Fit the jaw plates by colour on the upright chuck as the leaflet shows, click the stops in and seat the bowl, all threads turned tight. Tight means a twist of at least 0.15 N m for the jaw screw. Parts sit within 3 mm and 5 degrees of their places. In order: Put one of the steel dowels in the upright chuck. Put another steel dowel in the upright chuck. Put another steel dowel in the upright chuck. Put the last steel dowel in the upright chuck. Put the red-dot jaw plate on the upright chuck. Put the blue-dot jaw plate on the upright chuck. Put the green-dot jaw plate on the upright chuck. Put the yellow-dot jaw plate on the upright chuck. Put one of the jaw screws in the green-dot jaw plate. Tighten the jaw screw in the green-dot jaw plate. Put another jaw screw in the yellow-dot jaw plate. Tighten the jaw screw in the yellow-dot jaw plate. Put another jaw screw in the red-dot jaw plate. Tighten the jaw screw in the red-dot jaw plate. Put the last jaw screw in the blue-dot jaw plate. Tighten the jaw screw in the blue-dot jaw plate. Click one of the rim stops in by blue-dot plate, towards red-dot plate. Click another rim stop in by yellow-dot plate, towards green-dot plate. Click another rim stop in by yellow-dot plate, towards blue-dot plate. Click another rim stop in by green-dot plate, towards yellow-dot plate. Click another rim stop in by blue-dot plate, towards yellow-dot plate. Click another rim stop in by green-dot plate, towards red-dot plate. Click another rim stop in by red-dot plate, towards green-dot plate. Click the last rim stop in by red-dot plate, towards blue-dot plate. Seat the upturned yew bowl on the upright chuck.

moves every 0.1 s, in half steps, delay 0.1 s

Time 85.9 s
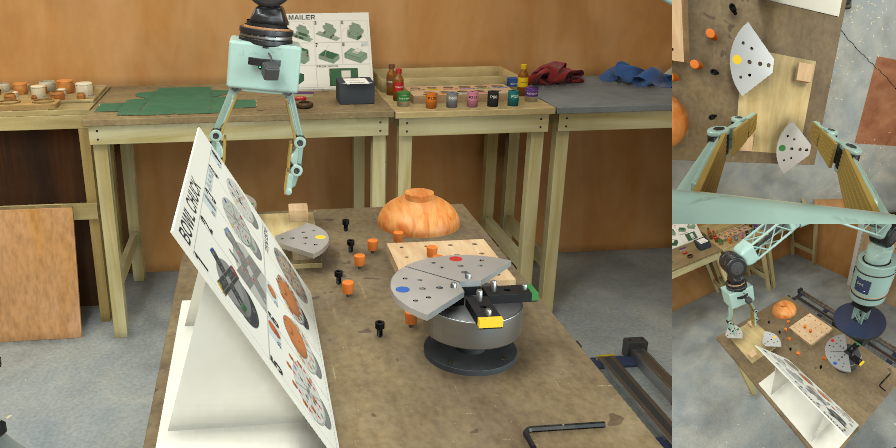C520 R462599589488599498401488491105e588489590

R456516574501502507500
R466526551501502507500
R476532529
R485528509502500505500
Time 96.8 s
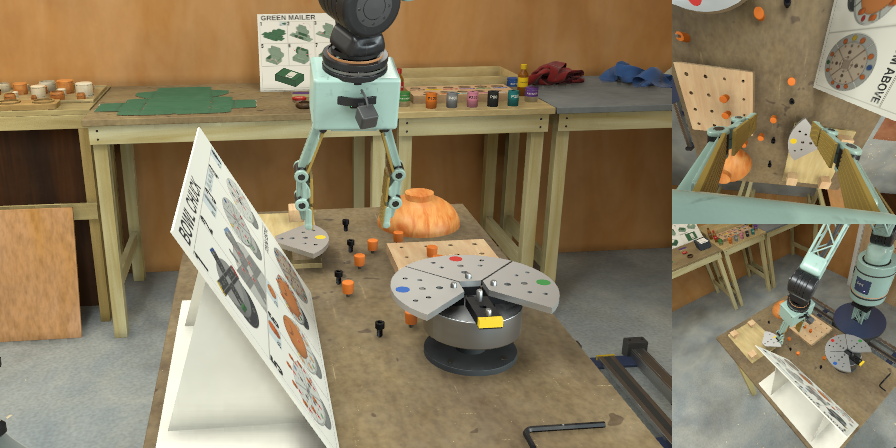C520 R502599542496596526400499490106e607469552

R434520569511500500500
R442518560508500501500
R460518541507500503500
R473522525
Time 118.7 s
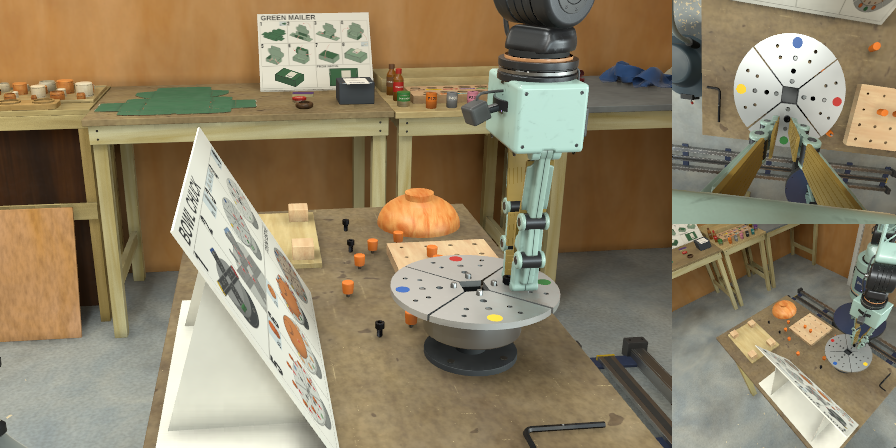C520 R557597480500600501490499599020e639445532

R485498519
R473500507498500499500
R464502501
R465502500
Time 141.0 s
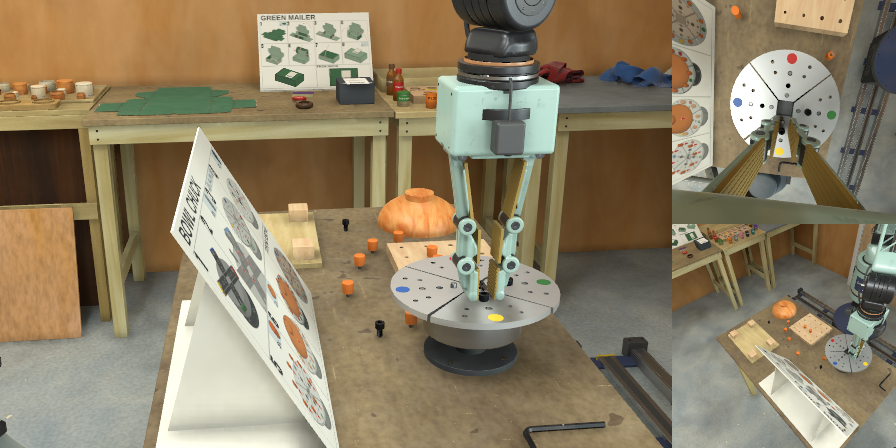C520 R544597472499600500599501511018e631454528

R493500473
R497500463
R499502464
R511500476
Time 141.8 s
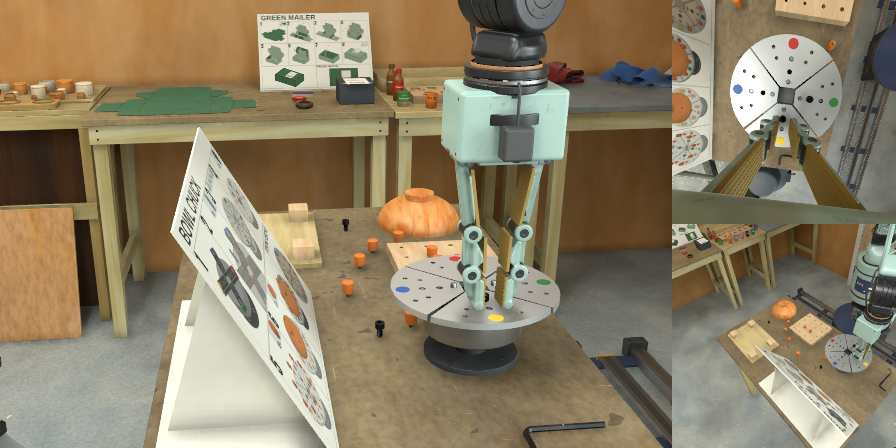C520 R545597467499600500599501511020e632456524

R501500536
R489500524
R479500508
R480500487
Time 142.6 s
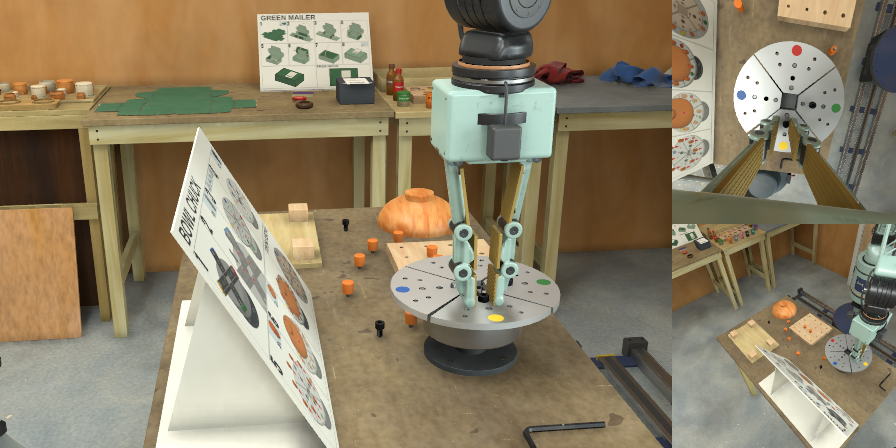C520 R543597468501600501599499511020e630458525

R521500488
R520502509
R507502527
R503502537
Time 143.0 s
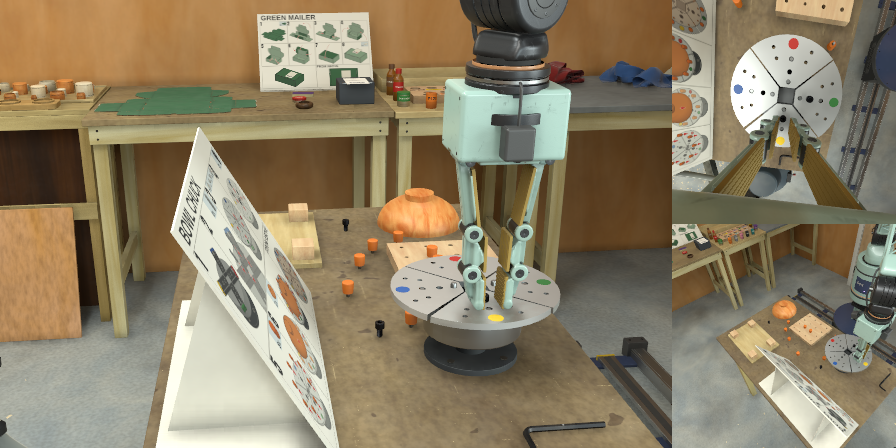C520 R545596467499600500599501511020e632456524

R501502538
R490502526
R480504511
R479502488
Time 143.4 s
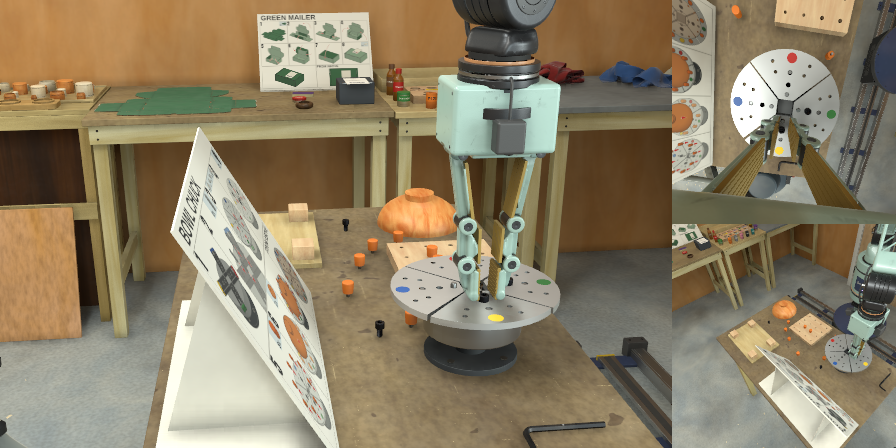C520 R544596472499600500599501511018e631454527

R493500473
R495500463
R499504464
R504502477
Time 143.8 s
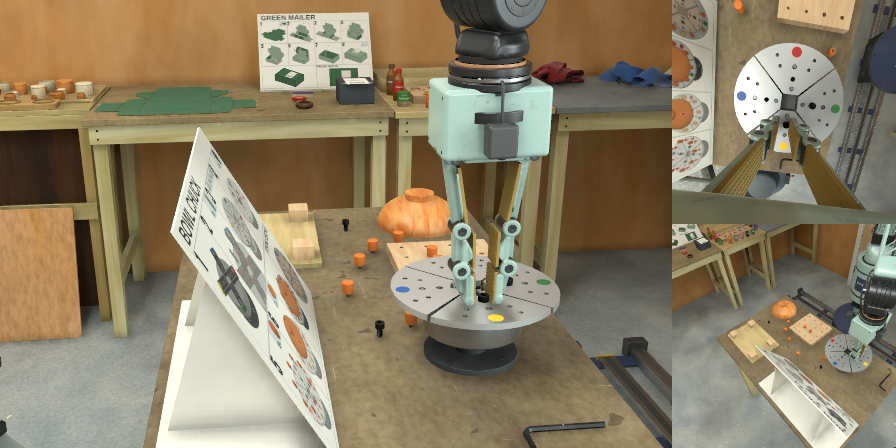C520 R543596468502600502599498511021e629458525

R509502491496496505500
R509502500496476505500
R508500501497454501500
R505500502500440500500
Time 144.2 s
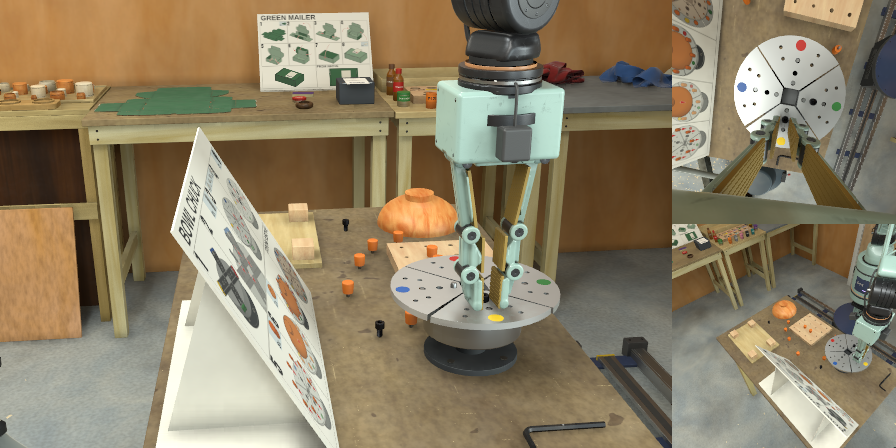C520 R544597466500600500598500522018e631457524

R505500504500442500482
R504500502500464500500
R502498501500486500500
hold
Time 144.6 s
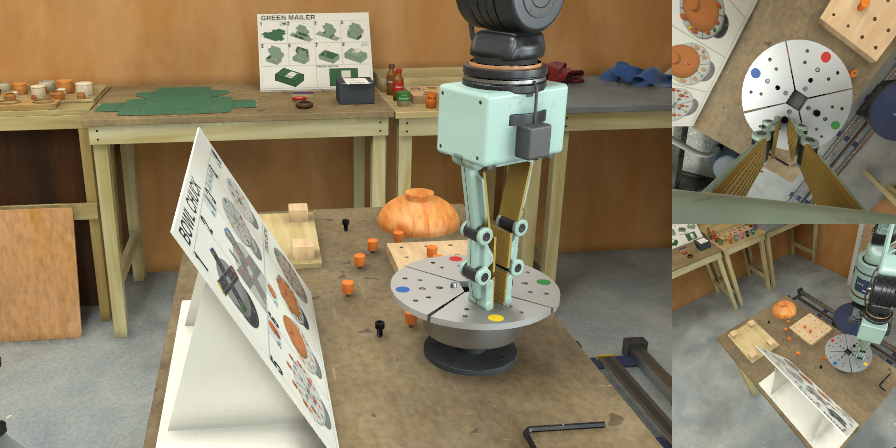C520 R545597467500600500585500552013e631456524

R500500500
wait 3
R496500498500528500500
R495500498500556500500
R495500498500570500500
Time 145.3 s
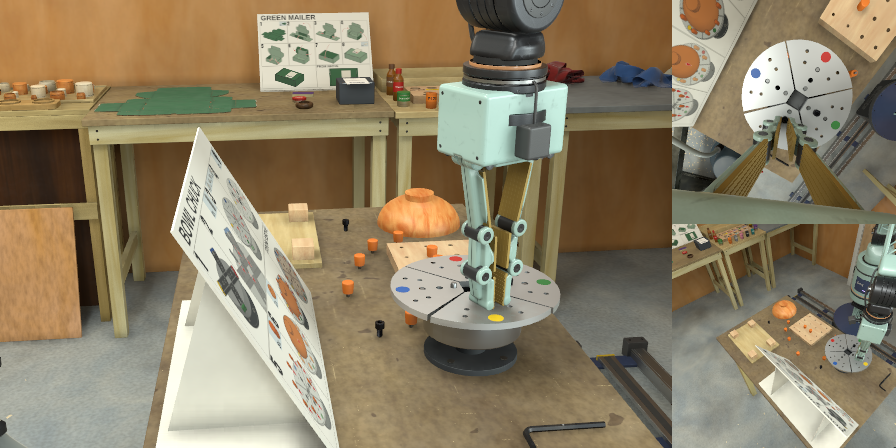C520 R545597467500600500588500547012e631456524

R495500498499570502500
R494500499499570502500
R494500499499570502500
R493502501499570502500
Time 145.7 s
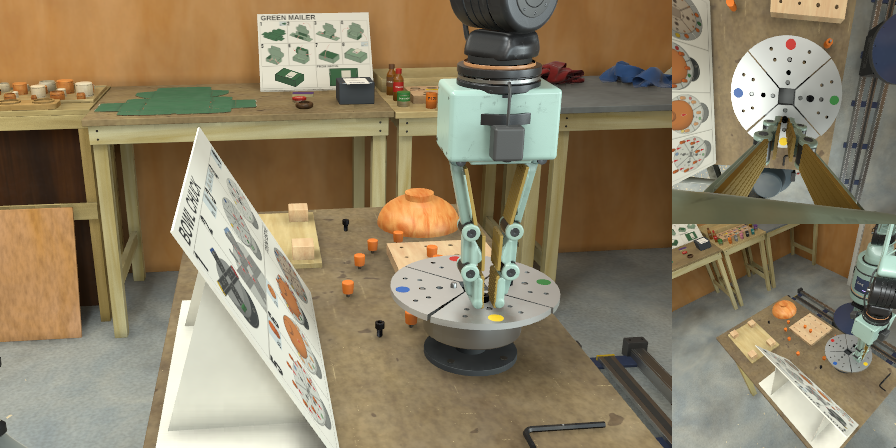C520 R544596466501600501600499499011e630457524

R495502502499568502500
R495502502500552500500
R497502501500534500500
R497502501499524502500
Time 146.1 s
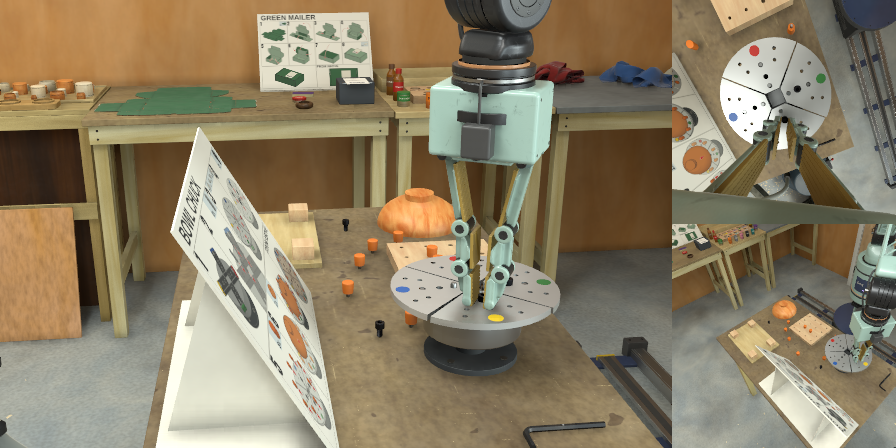C520 R543596467501600500589499455012e629458524

R499500502499522502500
R499500502500522500500
R499502502501522498500
R500500500502514501500
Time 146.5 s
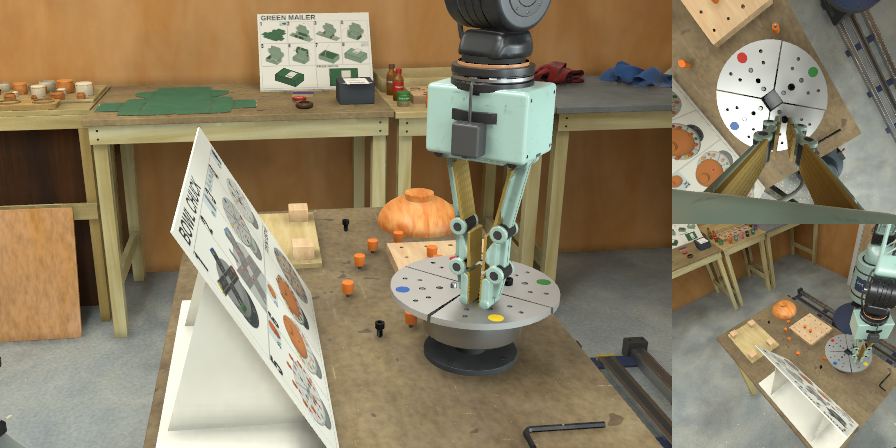C520 R542596467500600499580499440012e630458525

hold
hold
R500500500498500499510
R498500499499500497506
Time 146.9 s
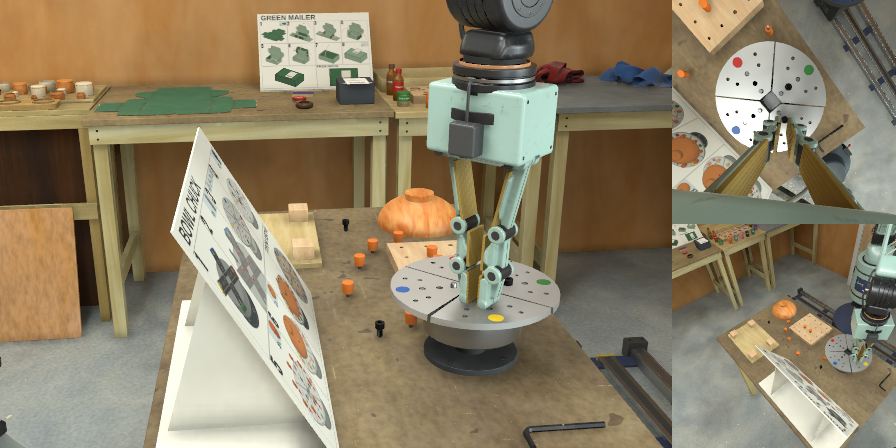C520 R542596467500600500576501435011e630457525

hold
hold
R502500501500494500500
R503500499499464502500
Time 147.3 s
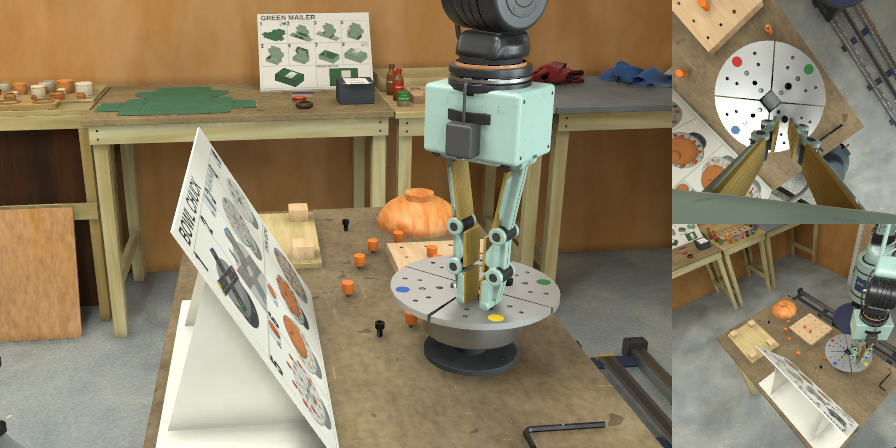C520 R542596467501600500576499435018e629458525

R506500496500432500500
R508500497500416500500
R508502497500414500500
R509500500500416500500
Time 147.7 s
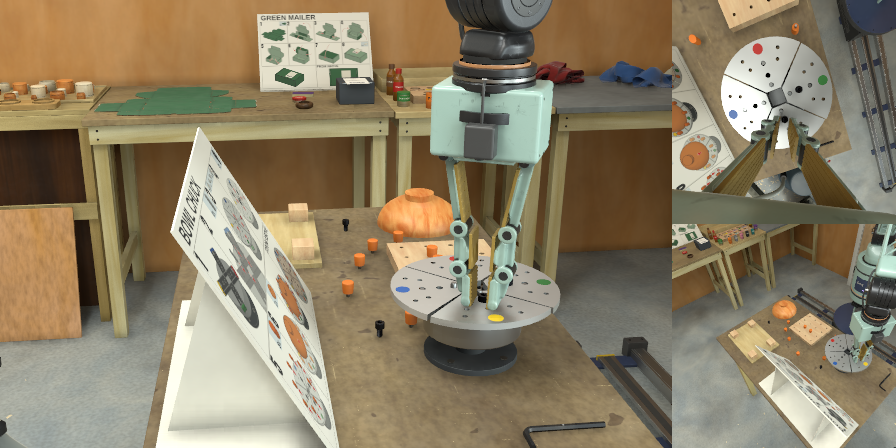C520 R543597466500600500595500469018e630458524

R512500497500442500500
R517502497500474500500
R512500508
R505500522
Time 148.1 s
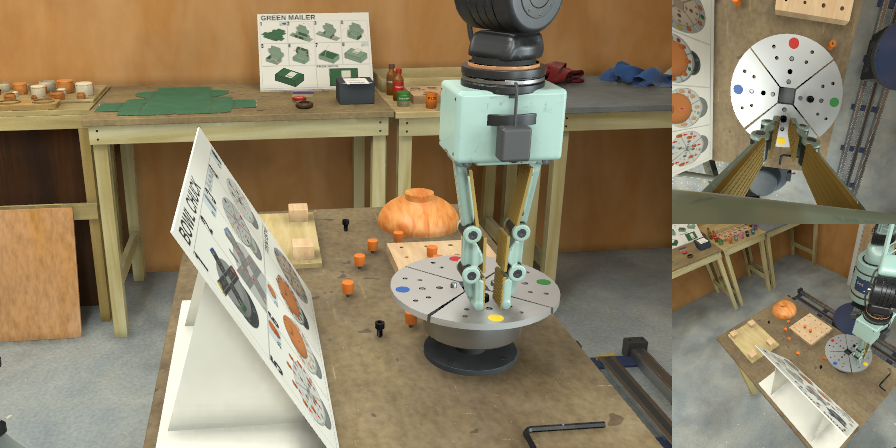C520 R545597466500600500599500511019e631456524

R504500535
R504500539
R492500527
R478502514
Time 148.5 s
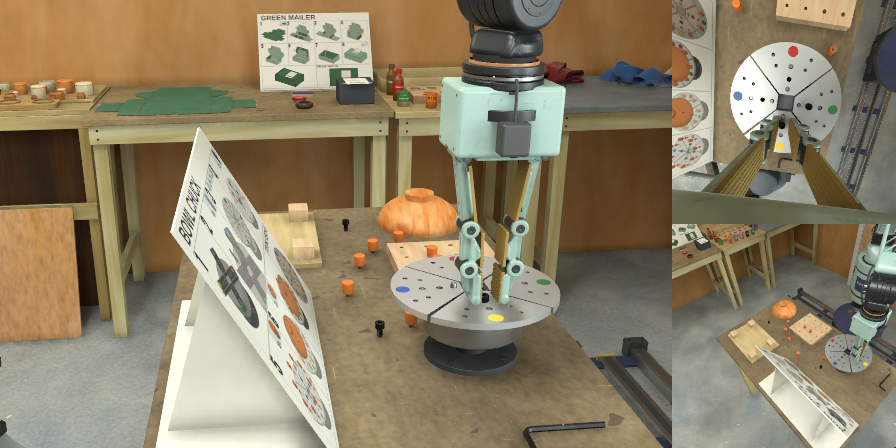C520 R545596470498600499599502512019e632453527

R479504493
R491500476
R494500464
R496500461
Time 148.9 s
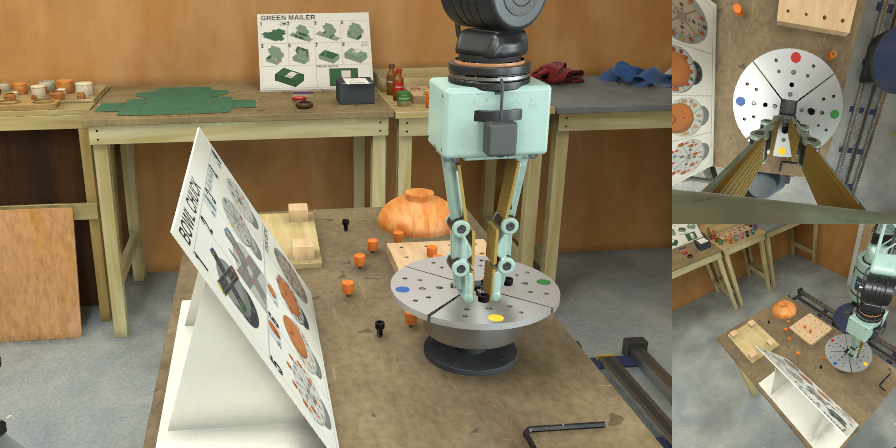C520 R543597471501600500599499511020e629457527

R501504474
R509504491498500504500
R508502501499480502500
R508502501499456502500
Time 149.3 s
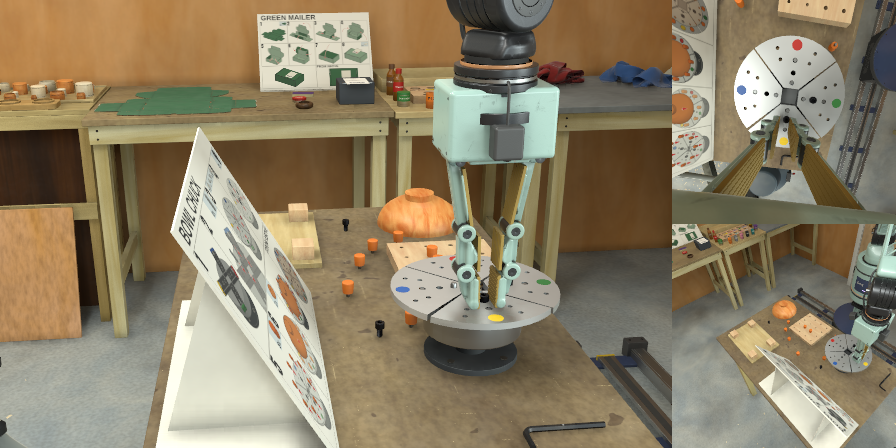C520 R544596466501600500599499511017e630458524

R506502501500442500500
R508500501500442500483
R504500502500460500500
R501498503500482500500
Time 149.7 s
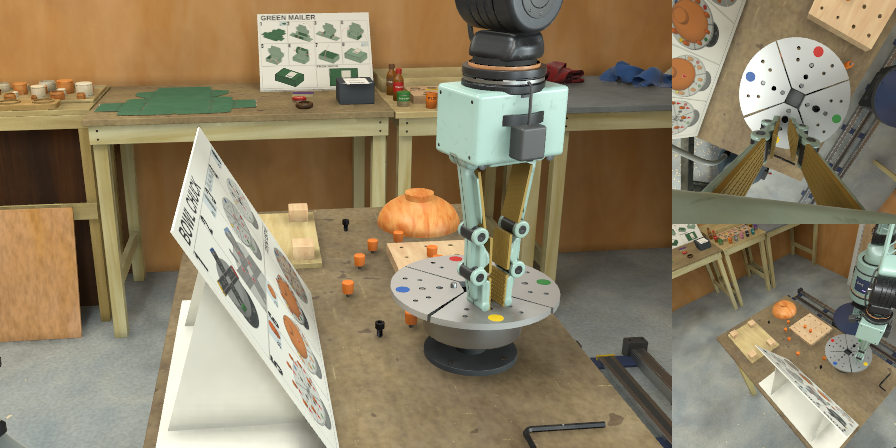C520 R545597466500600500589500546018e631456524

hold
hold
hold
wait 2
R496500498500528500500
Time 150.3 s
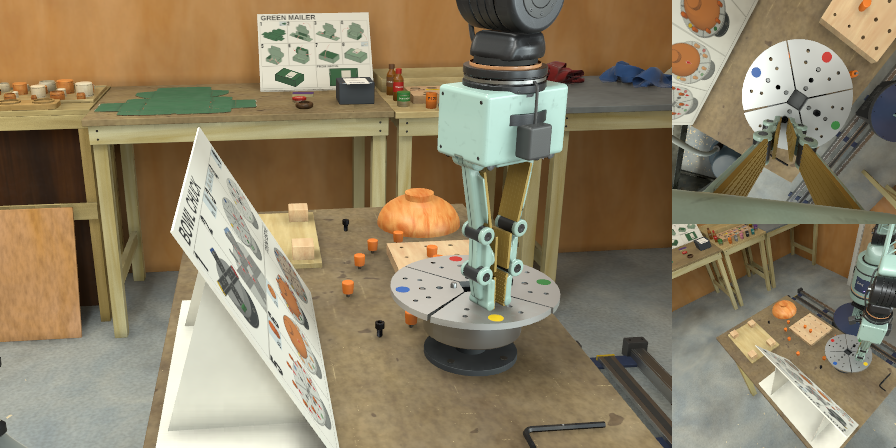C520 R545597467500600500585500553012e631456524

R495500498500556500500
R494500499500570500500
R494500499499570502500
R494500499499570502500
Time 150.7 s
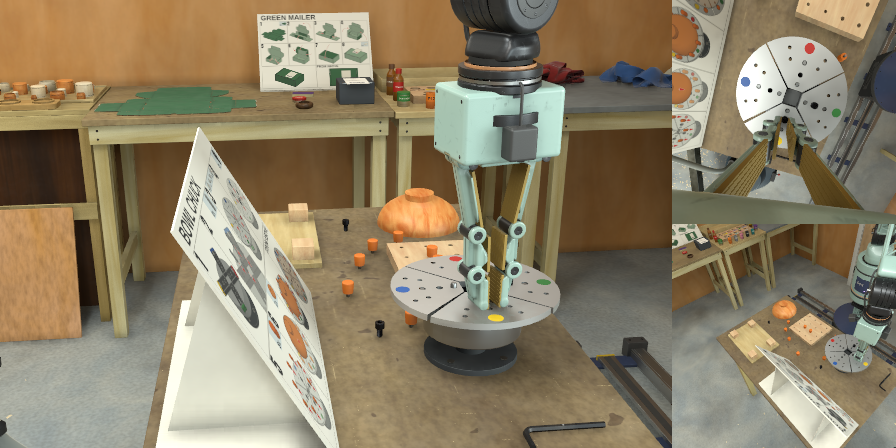C520 R545597466501600501597499524011e630457524

R494500499499570502500
R500500500500488500500
hold
hold
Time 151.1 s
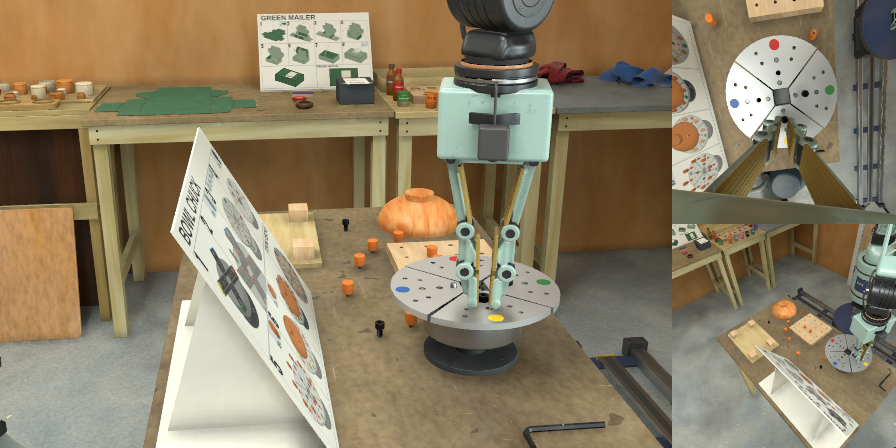C520 R544596466501600500600499491012e630457524

hold
hold
R497502501500528500500
R495502502499556502500
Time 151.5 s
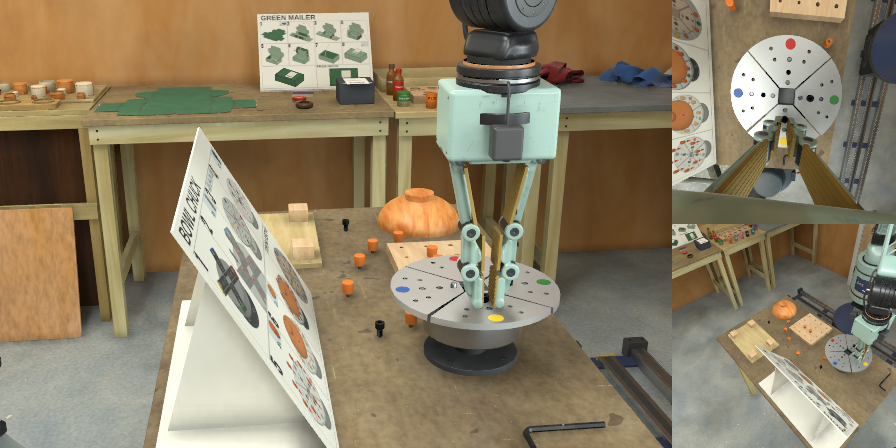C520 R544596466501600500600499505011e630457524

R493502501499572502500
R493502501499572502500
R493502501500570500500
R494502504500564500500
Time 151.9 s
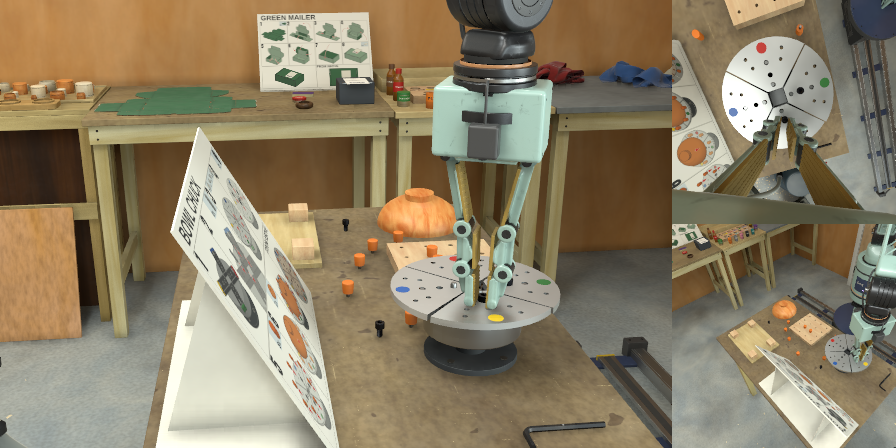C520 R543596467500600500592500461012e630457525

R497502503501542503500
R499502502501516503500
hold
hold
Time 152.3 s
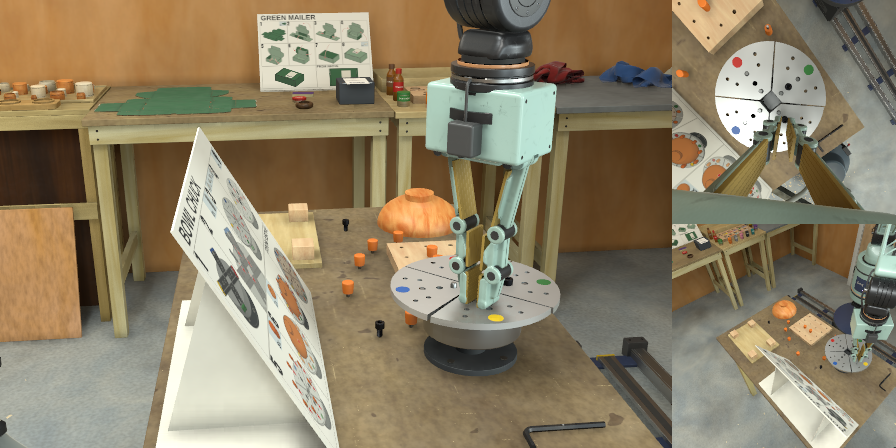C520 R542596467500600500576500435011e630457525

R500502500500500500510
R500502500500500500509
hold
hold
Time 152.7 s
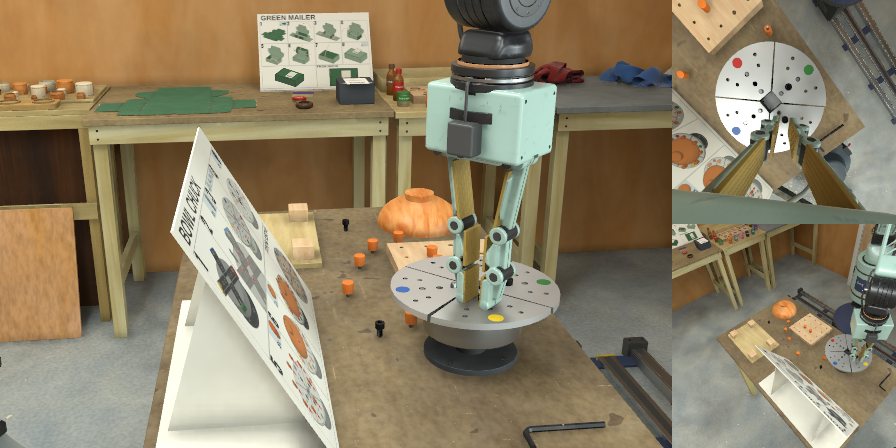C520 R542597467500600500575500434021e630458525

R500488500
R499468502
R497450512499496502500
R492444527499494502500
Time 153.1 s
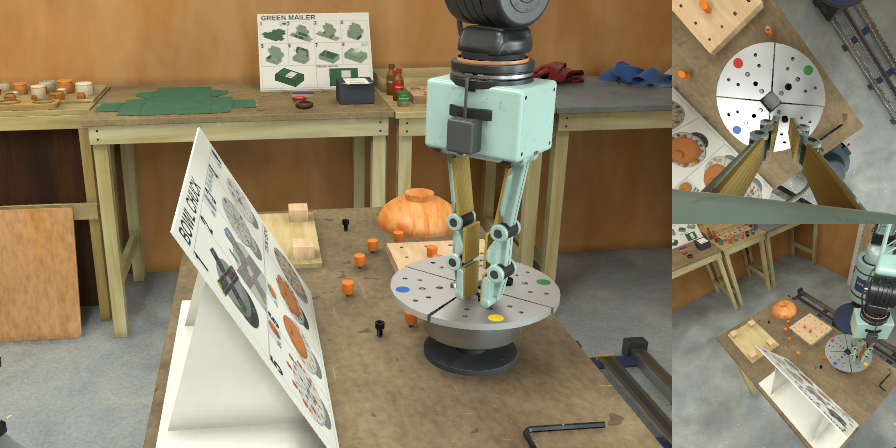C520 R542594467500600500576500435021e630457525

R485458548500490500500
R477480571501488498500
R472504591501486498506
R471516603501484498500
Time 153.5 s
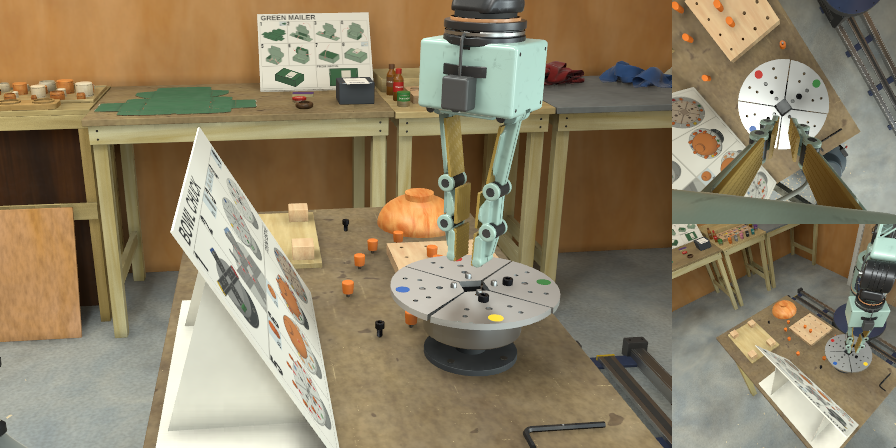C520 R539586476499600500580501440021e632451532

R469520609500482500500
R465524612500480500500
R467524612503480499500
R467522612503480499500
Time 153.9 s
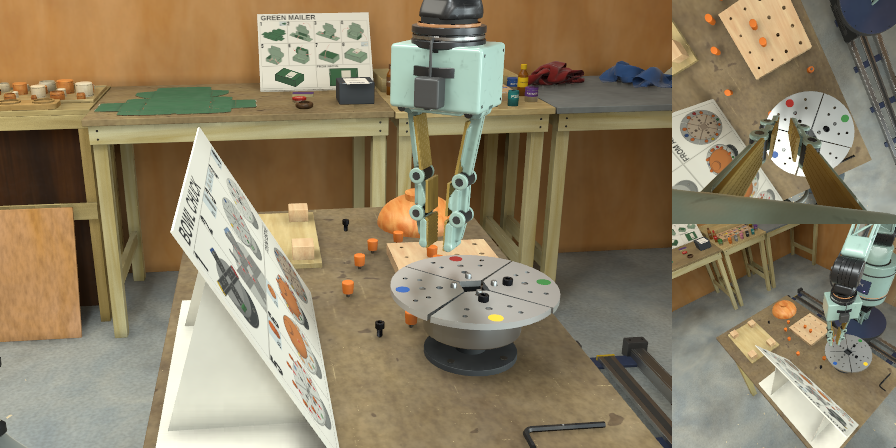C520 R533590498500600499587500450021e627450543

R468524611502478501500
R467522612502478501500
R467522612502478501500
R467524612504478502500
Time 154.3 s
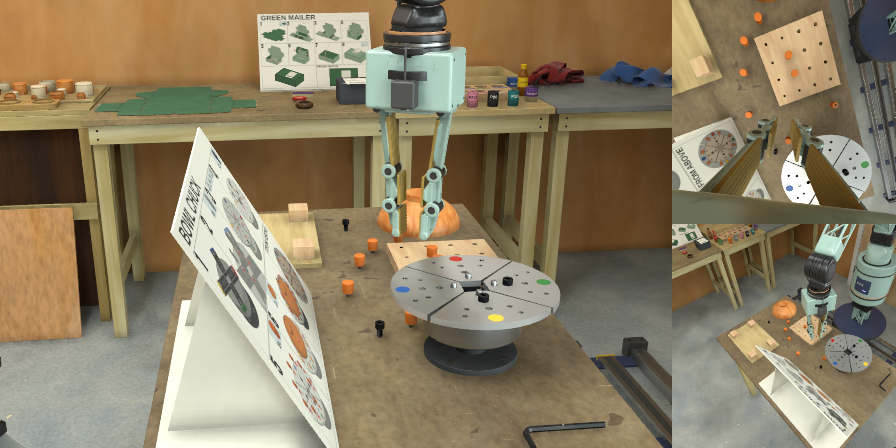C520 R526594521500600498594499465027e622450555

R467524612504478502500
R468522611502478501500
R465522612502478501500
R467522612504478502500
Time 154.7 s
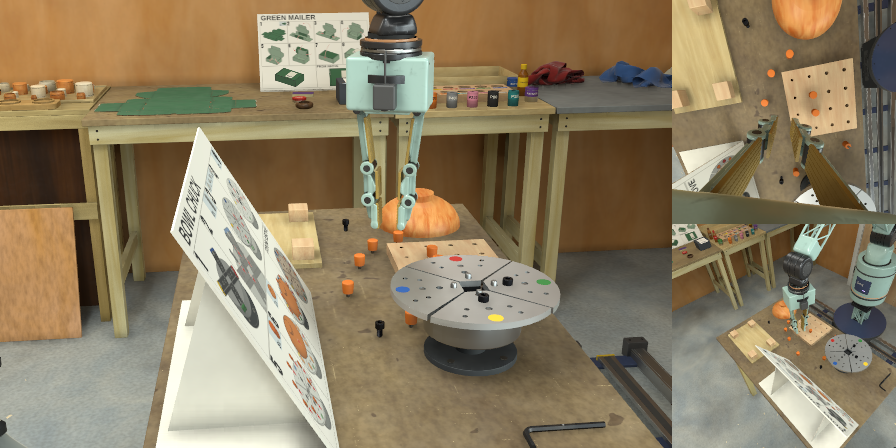C520 R519599544501600499598499480027e616453567

R468524611504480502500
R468524611502480501500
R465522612502482501500
R465524612504482502500
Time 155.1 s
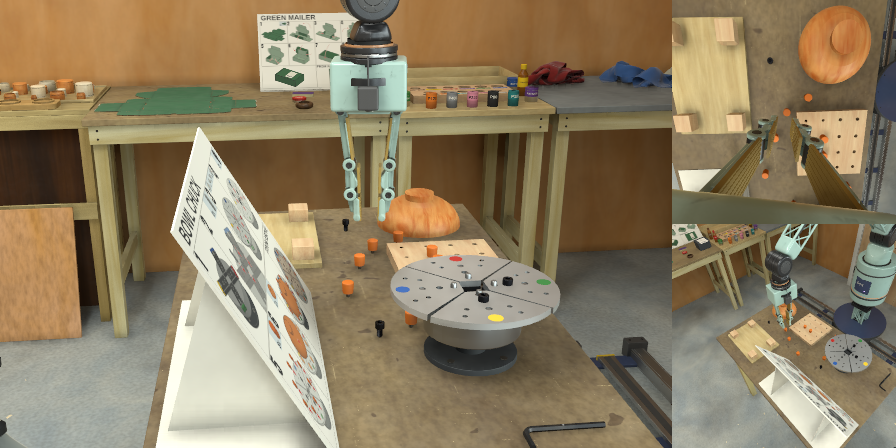C520 R512604567501600499600499495027e611457579

R469524602504484502500
R474518591503486503500
R479520572501490503500
R484520550502494501500
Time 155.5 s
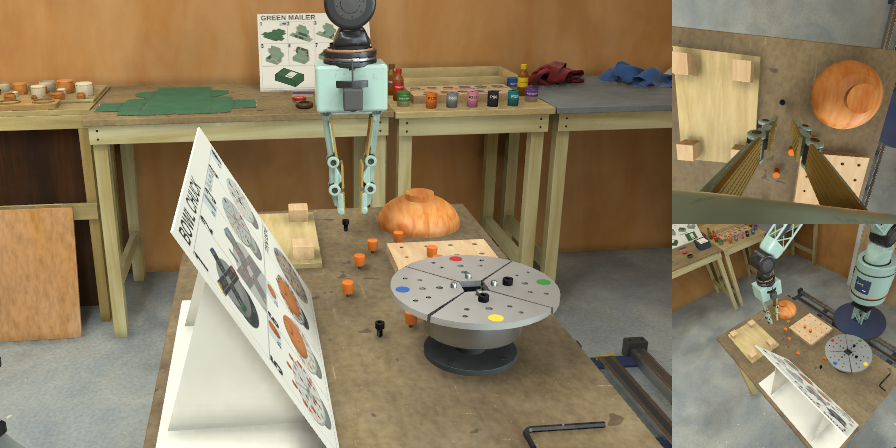C520 R505608588501600499600499507027e605462591

R490520528504496502500
R497516512
R501510503
R501506498
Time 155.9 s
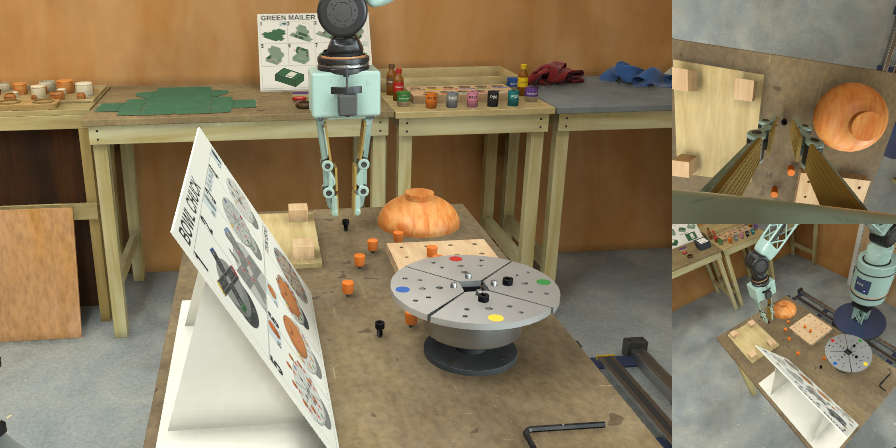C520 R503612595501600499599499511027e603466595

hold
hold
hold
R500508500
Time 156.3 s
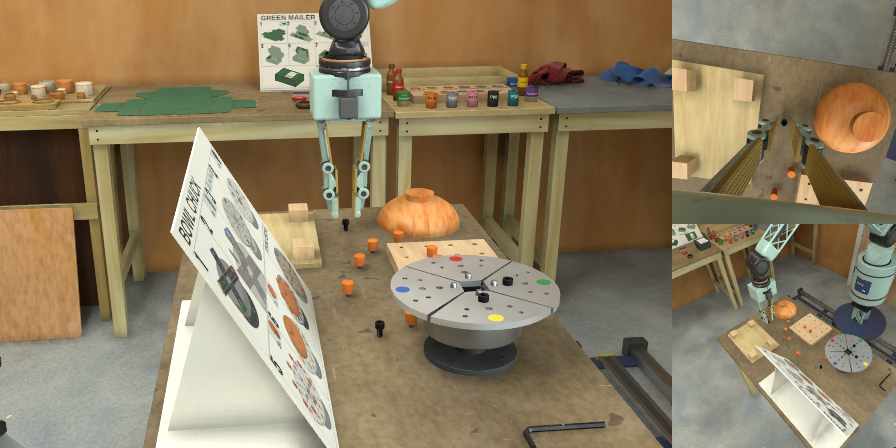C520 R503613595500600500599500511027e603465594

R501516498
R501520498
R501514498
R500506500
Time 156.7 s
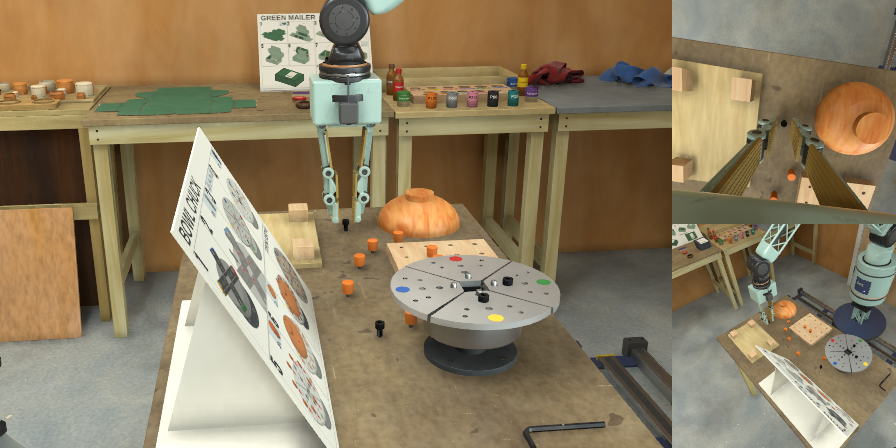C520 R503615595500600500599500511027e602467594

R500504500
hold
R499500502500500500474
hold
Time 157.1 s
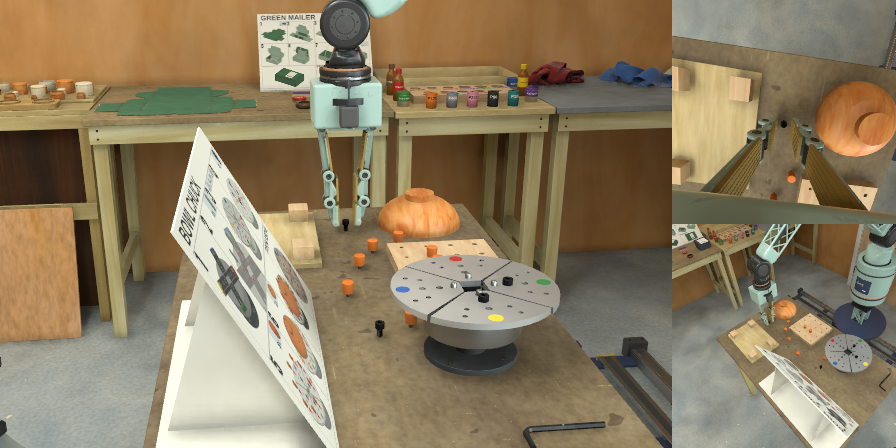C520 R503617595500600500599500511027e602467594

hold
hold
hold
hold
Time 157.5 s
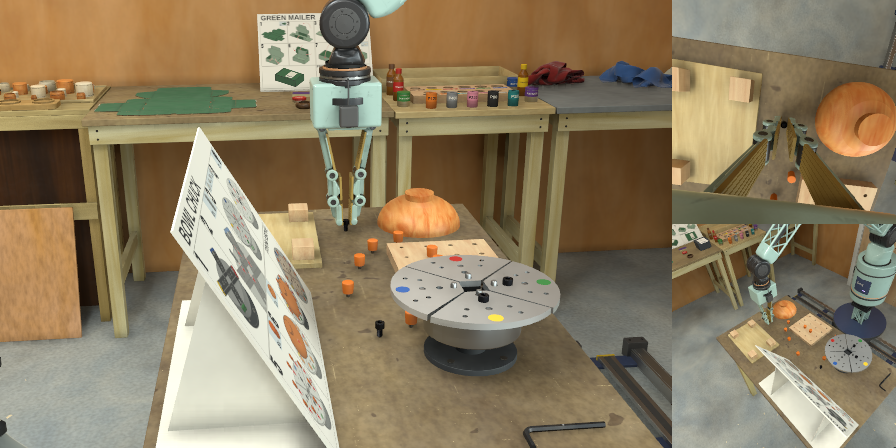C520 R503616595500600500599500511012e602467594

R502492496
R503476493
R507466479500496500500
R514470458500492500500
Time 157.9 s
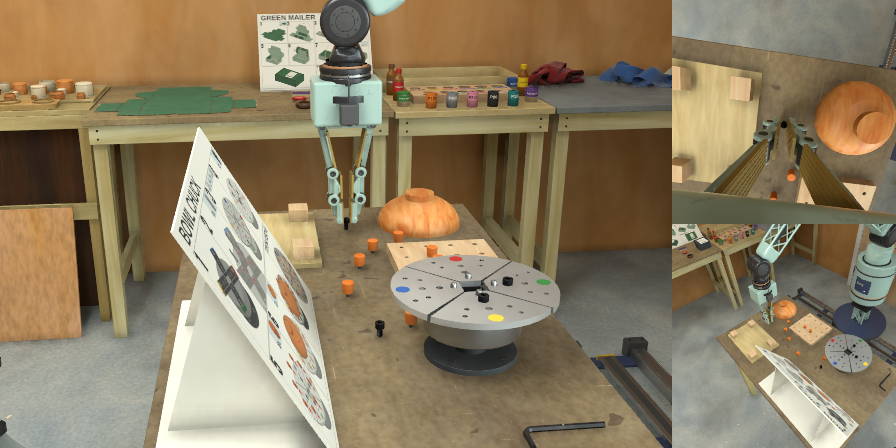C520 R503615594500600500599500511012e603466594

R523478434500490500500
R532474414501488498500
R535468402501484498500
R538470396499482497500
